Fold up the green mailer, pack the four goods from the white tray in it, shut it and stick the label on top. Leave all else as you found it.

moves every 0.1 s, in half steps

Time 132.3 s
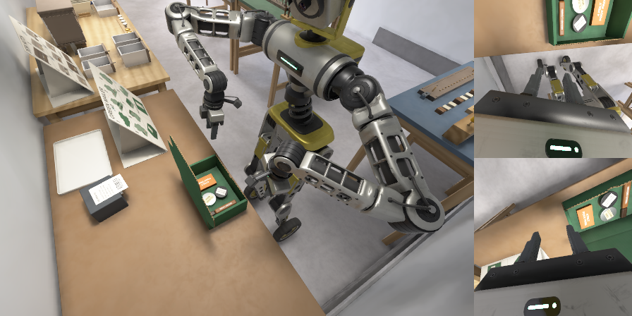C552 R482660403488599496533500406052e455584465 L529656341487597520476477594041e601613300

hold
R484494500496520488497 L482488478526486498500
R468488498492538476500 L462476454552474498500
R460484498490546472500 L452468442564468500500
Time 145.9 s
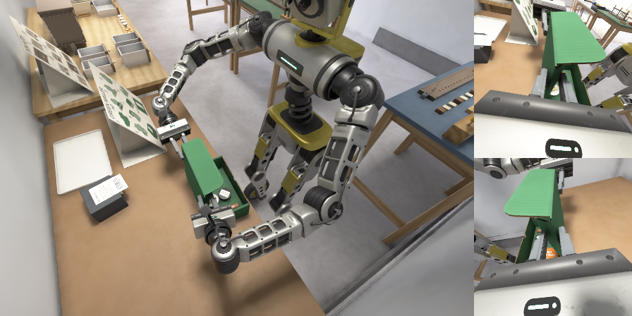C552 R464657370548535420415499448024e464622479 L482657333467534588594502534024e564637316

R494500476498524500490 L476500510500476500490
R490502484500516500500 L480500502500482500500
R490502492500506502500 L488500496
R498502498498502506500 L498500498498500506500
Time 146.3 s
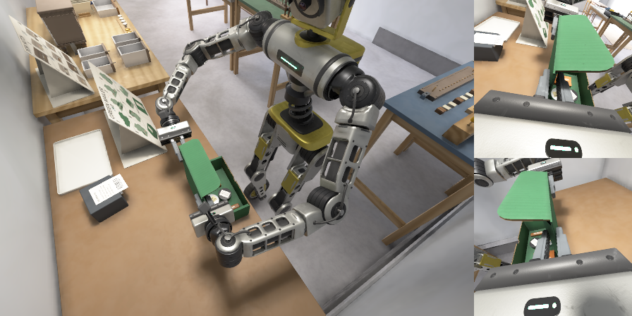C552 R463657367541534415410498456015e464622480 L479657334459534584590501544015e567639317

R508502504494502512500 L508502504494500512500
R522506512488500524500e508502528 L522506512486500526500
R534510516480500538500e514508540 L534510516480500538500e562534516
R542518520474500552500 L542518520474500550500
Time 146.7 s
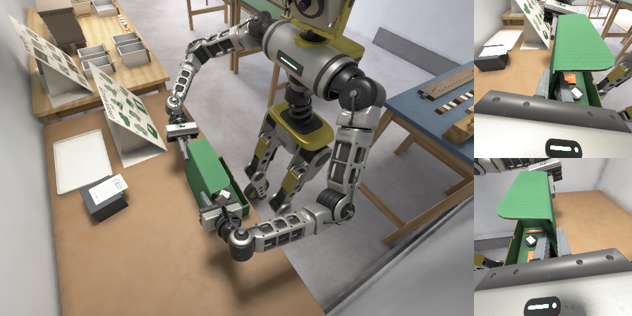C552 R468658369533533411413473458015e466623485 L484658336451533581587527542015e575643319

R546524524470500560500 L546524522470500558500
R546532524470500562500 L546532524470500562500
R542538522470500562500 L542538522470500564500
R536542518470500558500 L536542518472500558500
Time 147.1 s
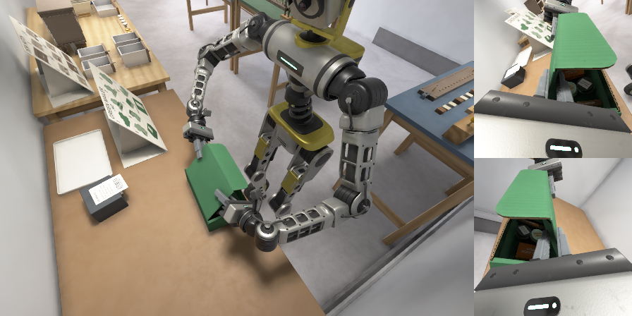C552 R477663374521526406432434467015e476632495 L492664341439526575568566532015e592651327

R528540512474500550509 L528540514476500550509
R516530508486502530500 L518530508486500530500
R508518504498498512509 L510518504492502510514
R504510508516486510500 L508512496482512492500
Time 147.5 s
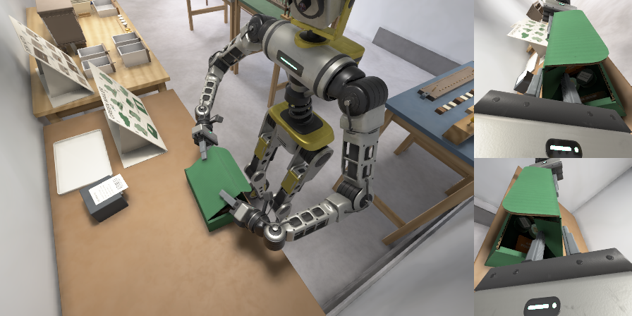C552 R481670376517522404452417473034e487642497 L497670342435521573551583521034e598654334

R500510518534474510504 L512510488470526478503
R490508528550466494500e416416476 L516508478474536456500
R486506534560464478500e436436464 L520506470484536438500
R488502524542478482500 L516502476490522454500
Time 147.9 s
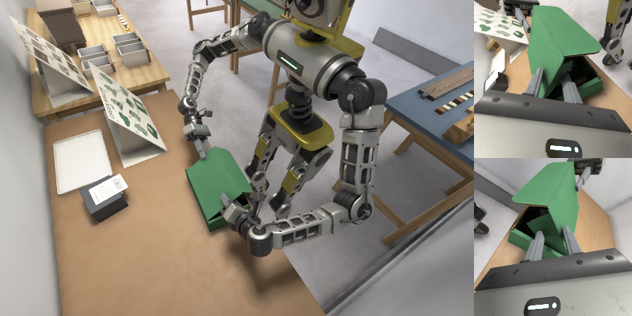C552 R479671381540550424458436436038e471627493 L500671338466550579577564493038e588645320

R496502510516492492500 L508500490496508482500
R502502502504498498500
R502500500
hold
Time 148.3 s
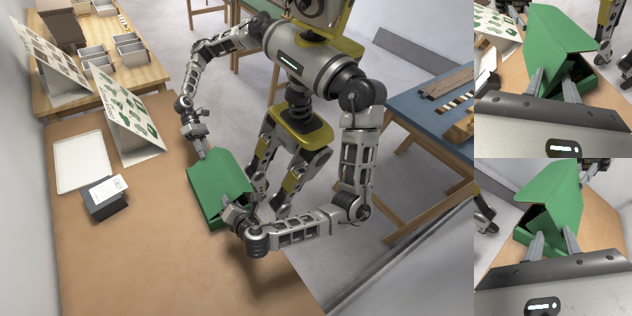C552 R479671382542552426458439433038e470625491 L501671337469552579579561491038e586644318

L502500496
R502500496 L524500470
R506500490 L546496448502496498512e532490490
L546484456512484482500
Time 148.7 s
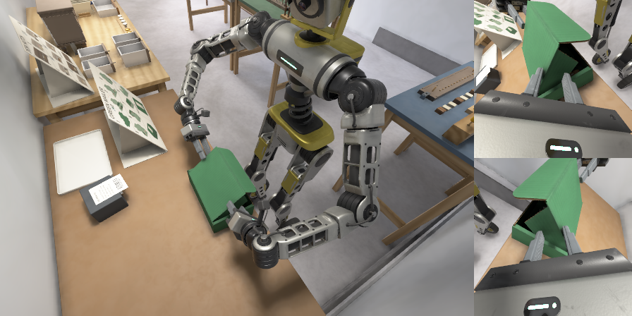C552 R480671381542552426458439433038e469626491 L507670330468551579580560494050e589642317

L534470480522472464523
L524460498530464456500
L520458506534462452512
L518458508534462452500
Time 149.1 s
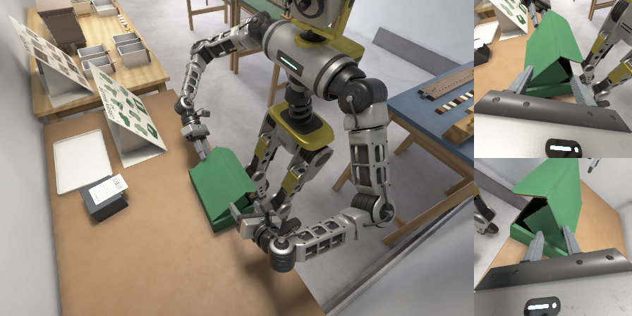C552 R480671381542552426458439433038e469626490 L512662330463545581592528527074e598639315

L512460514532464454500
R500502500 L498472536524476468500
L480486558512488482500
L468498570
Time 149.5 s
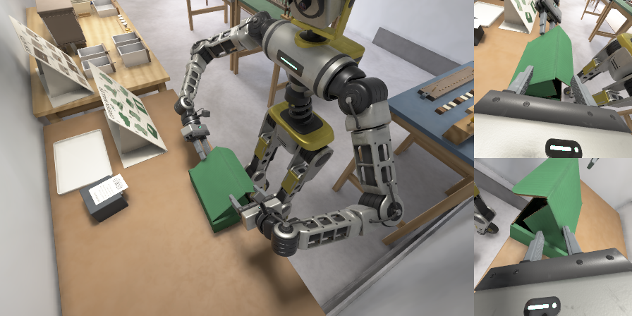C552 R480671381542552426458439433038e469626490 L512657337459543581590504543074e602638315

L466502566502498498500
L480504542
hold
L500500500500500502500
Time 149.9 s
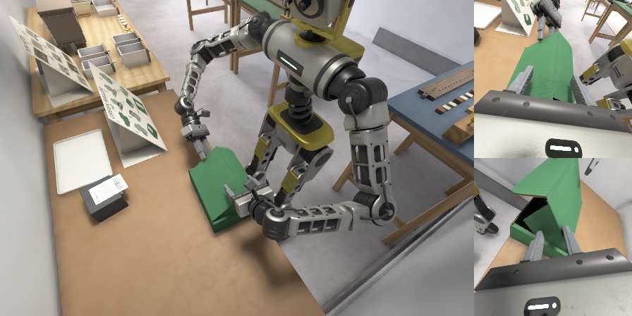C552 R480671381542552426458439433038e469626490 L507658346459542581590503544074e600641317

hold
L502502498500500500500
L508516494504500494500
L516528490506500488494
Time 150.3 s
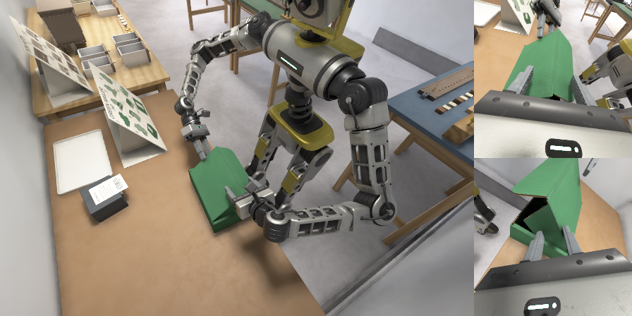C552 R480671381542552426458439433038e469626490 L508660345460542581590499544074e600641317

L514528494502500496500
R496498502500498502503 L508520498496500504500
R474484516502496510500 L502512500496500504500
R448472520506492520508
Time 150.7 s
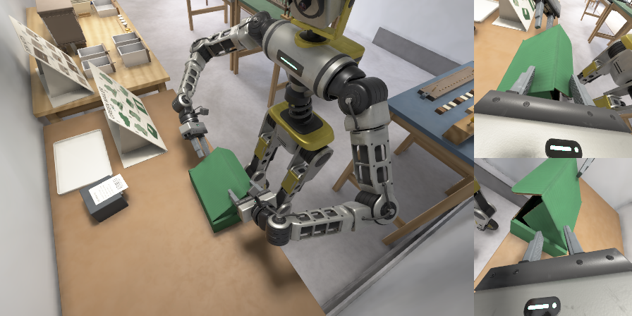C552 R476669383541555428463438431049e469624491 L510663345460542581590501544068e602641318

R444472476512482536500
R454482418518474548508
R480502386522468552500 L500502500500500500500
R502522382524466552508
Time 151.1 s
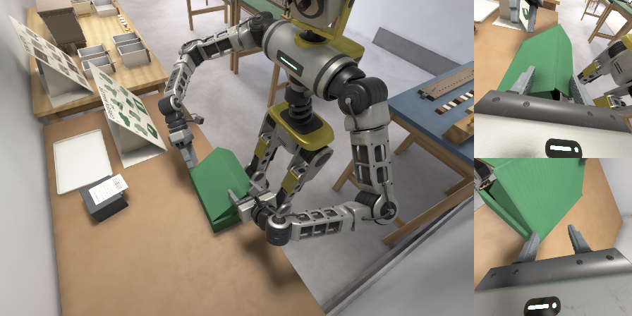C552 R468667369534574442493440420057e461619472 L510663345459542581590501544068e602641318

R514530384524462548500
R516534386526462544505
R520550398524466540500
R522566414518472532500 L500502498498500502493
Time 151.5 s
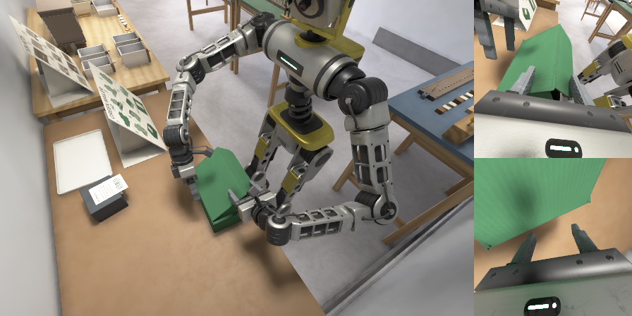C552 R472677343518593467536463415070e465614436 L510663345459542581590501544066e602641318

R524578450510484518500 L500508498492500516500
R526580482 L500514500486500530490
R518554500 L496516500482500536500
L494514498480500536497
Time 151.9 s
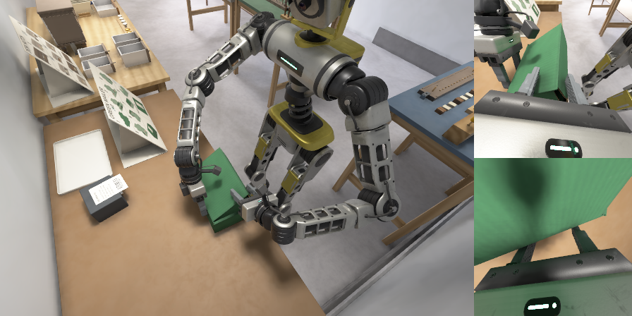C552 R476689339514594470542467415070e474619425 L509666345450541577587525543049e606643321

R502504500500500500500 L498516498482498534500
L502522500484498530500
L504524502486500526500
L506526504488500522500
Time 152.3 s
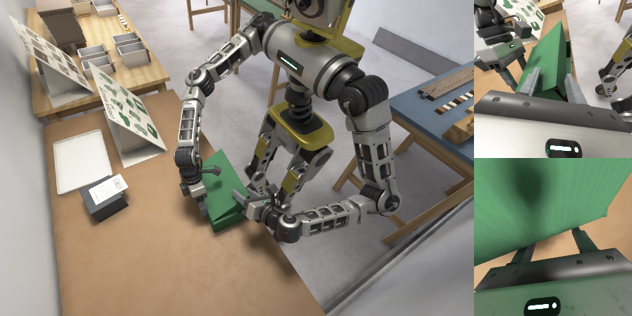C552 R476690339514595471542467415070e474619425 L510670345442537572579548539049e610645326

L506522504492500516500
L504516502494500510500
hold
L500504500
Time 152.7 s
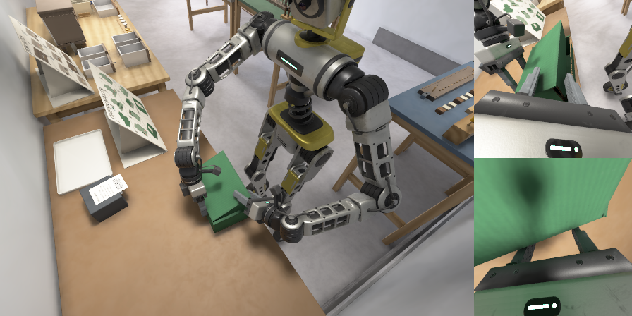C552 R476690339514595471542467415070e474619425 L511673345439536571575554537049e612647329

hold
hold
L504502502504500494496
L506504504506500488493
L508506504510500480500
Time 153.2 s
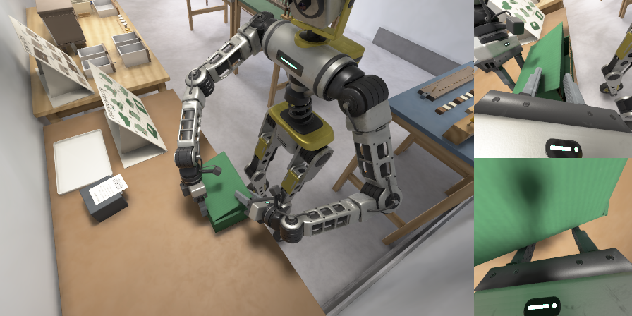C552 R476690339515594471542467415070e474619425 L512673346441537572578549539043e613646329

L508508504512500476503e492498490
L508506504512500476500
R496492500 L508506504508500478525
R488454506 L512516506494496490500
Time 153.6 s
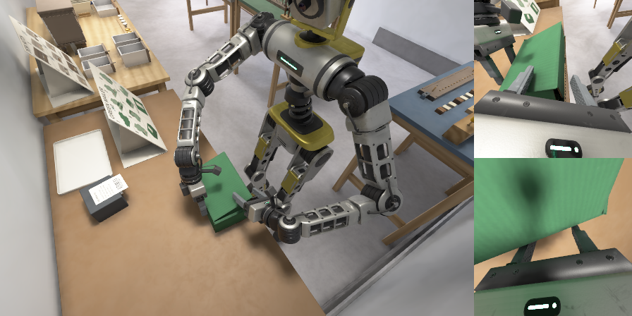C552 R476688339515595471542467415070e473619425 L513674346447541574584534542072e611645326

R482416516 L514526508480494500507
R482412548 L516528508478492496500
R486428580500500500497 L514524506484492488500
R486442598 L508524504492496488500
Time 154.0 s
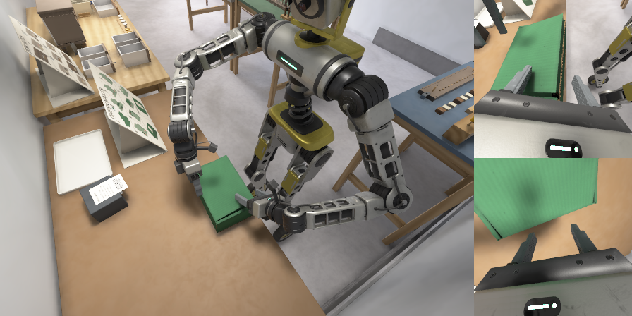C552 R472671351514594470542467415067e463611437 L516680348445553565583536542080e617643327

R490450604500500498485 L504526504
R496468610 L502526502500500496500
R498484614502498500486 L502522500
R498490616 L500514500
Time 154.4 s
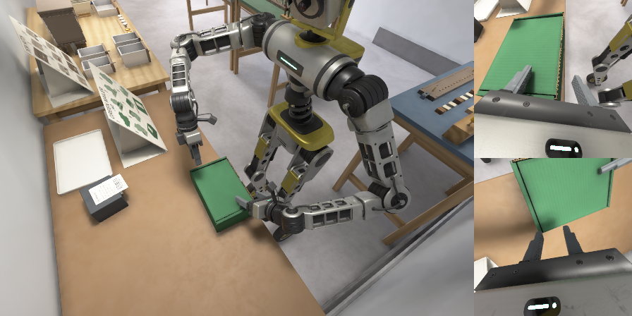C552 R471664375514594470542467416040e457607460 L517684348446554565584535542080e616644327

R498492608502500498500e498482604
R500498568
R500502524
hold
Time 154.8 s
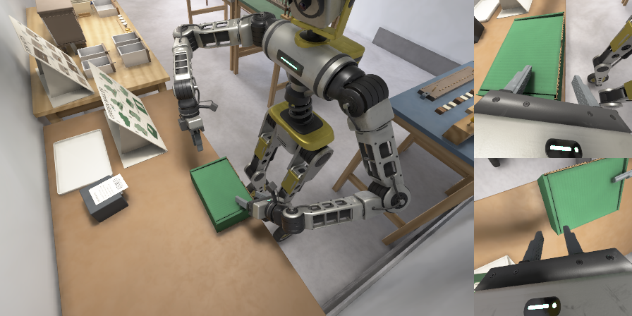C552 R471663387514594470542467415040e457604475 L517684348445553564584536542080e616644328

hold
R508502516506524492497 L506470502
R514504534510548486494 L506430508504500496490
R518504544512558484500 L494406522520502500500
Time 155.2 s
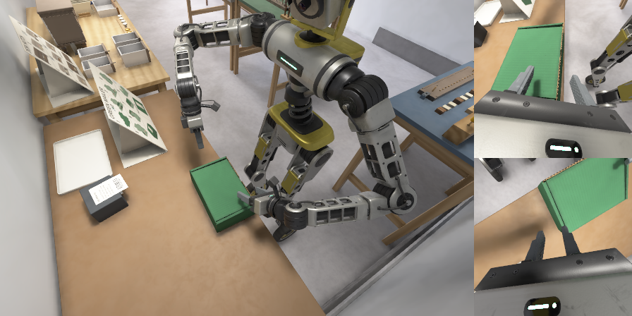C552 R474664392514595471519469407034e457605478 L517675349446552566584534542070e618641326

R520504544512558482496 L480408538540502500484
R520504542514558482500 L468410548556504500500
R518504542514556482497 L462414554564504502485
R518504542512556482500 L458416554566504502500
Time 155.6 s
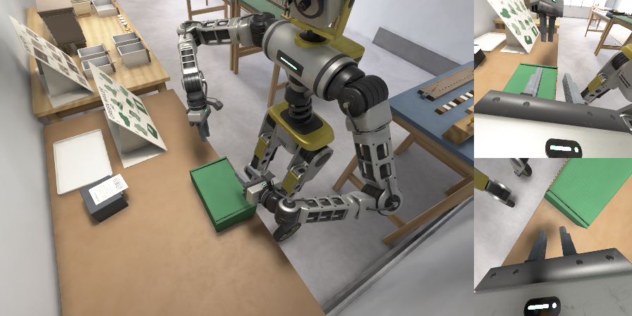C552 R478665401515595474475478406027e459605485 L511656360448521583585514550041e611646327

R520506542512558482497 L460416552566504502489
R520504540512558482500 L464422546560504502500e454544546
R520504540512558482496 L470436538552504502500
R520504542514558482500 L482462522530502502500
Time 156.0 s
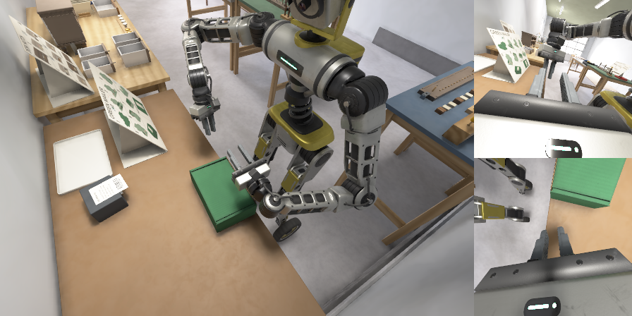C552 R482665409517595475439490421020e462605493 L504642369450488586587494549030e602655336

R518504538512554484500e512490532 L494488508510500500500
R512502524508532490500e508492520
L500502500
R500500500500502498500
